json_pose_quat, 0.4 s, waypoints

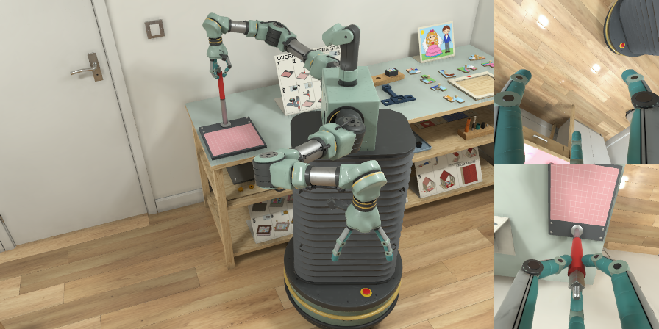R 543 -431 287, -1 0 -100, 100 -4 -1, 18, tips 0 -17 145, 15 9 146, -15 9 146. L 49 607 253, 0 0 -100, 0 -100 0, 142, tips 0 82 147, 71 -41 147, -71 -41 147. Base. Camera 239 1524 1216, 9 -80 -59, -100 -6 -7
{"right": {"position": [0.543, -0.431, 0.287], "rotation": [0.005, -0.722, -0.692, 0.002], "gripper": 0.018, "thumb": [0.000, -0.017, 0.145], "index": [0.015, 0.009, 0.146], "middle": [-0.015, 0.009, 0.146]}, "left": {"position": [0.049, 0.607, 0.253], "rotation": [0.001, 1.000, 0.000, -0.001], "gripper": 0.142, "thumb": [0.000, 0.082, 0.147], "index": [0.071, -0.041, 0.147], "middle": [-0.071, -0.041, 0.147]}, "base": [0.000, 0.000, 0.000]}

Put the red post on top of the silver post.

{"right": {"rotation": [0.005, -0.753, -0.658, 0.000], "gripper": 0.004, "thumb": [-0.001, 0.004, 0.133], "index": [-0.013, -0.005, 0.126], "middle": [0.014, -0.008, 0.124]}}
